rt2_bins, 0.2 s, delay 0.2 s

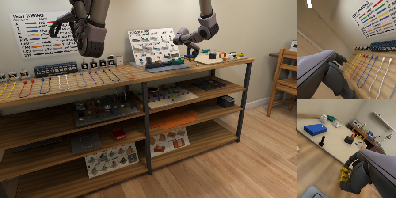R 367 -573 897, 0 0 -100, -21 -98 0, 20, tips 13 22 124, 23 70 125, 5 44 69, -11 40 61, -27 38 55. L 473 334 1141, 12 23 -97, -62 -74 -25, 96, tips 15 12 123, 26 -105 124, 5 -106 125, -16 -106 122, -40 -102 103. Base. Camera -711 622 1236, 75 -52 -39, -59 -81 -5

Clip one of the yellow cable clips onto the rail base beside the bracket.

0 120 153 131 128 128 157 241 128 128 128 128 128 128 128 128 126 128 129 127 128 129 126 128 128 128 128 128 128 0 128 128 128 128 128 128 128 128 128 128 128 128 128 128 128 128 128 128
